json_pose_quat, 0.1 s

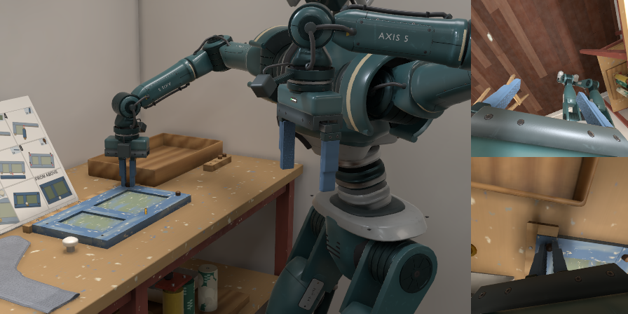R 348 -517 34, 1 0 -100, -88 47 -1, 12. L 310 380 303, 0 0 -100, 0 -100 0, 110. Base. Camera 788 1228 583, -38 -89 -26, -92 39 1
{"right": {"position": [0.348, -0.517, 0.034], "rotation": [0.002, -0.516, 0.856, -0.002], "gripper": 0.012}, "left": {"position": [0.310, 0.380, 0.303], "rotation": [0.000, 1.000, 0.000, 0.000], "gripper": 0.110}, "base": [0.000, 0.000, 0.000]}

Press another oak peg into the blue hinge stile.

{"right": {"position": [0.348, -0.518, 0.035], "rotation": [0.003, -0.516, 0.856, -0.002], "gripper": 0.000}, "left": {"position": [0.310, 0.379, 0.303]}}
